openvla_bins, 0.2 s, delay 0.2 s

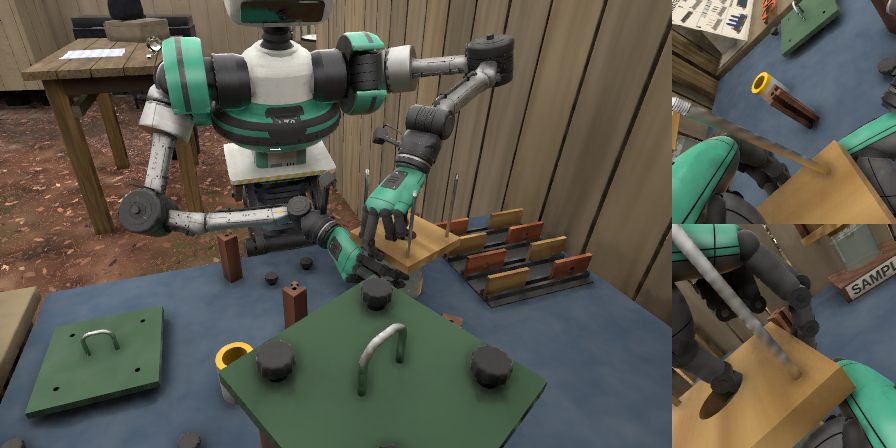R 115 76 762, 95 28 12, -4 51 -86, 78, tips 15 -2 124, 24 91 125, 7 92 125, -10 42 56, -22 42 51. L 88 39 706, 11 92 38, 76 -32 56, 43, tips 15 -15 124, 23 -73 126, 6 -73 125, -11 -43 56, -22 -42 51. Base. Camera 513, 0 -86 -51

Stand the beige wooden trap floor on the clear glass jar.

128 128 128 128 128 128 168 128 128 128 128 128 128 128 128 128 128 128 128 128 128 128 126 127 131 128 143 136 75 128 128 128 128 128 128 128 128 128 128 128 128 128 128 128 128 128 128
